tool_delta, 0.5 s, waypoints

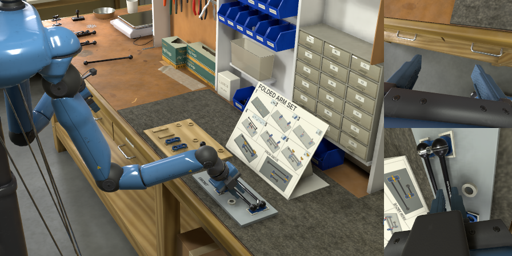R 158 1141 1601, 51 81 28, -71 58 -39, 15. L -443 1091 2212, 27 81 52, 52 33 -78, 94. Base. Camera 1192, 0 48 87, 100 0 0

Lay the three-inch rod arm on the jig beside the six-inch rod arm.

R427468470 L500500500 B500500500
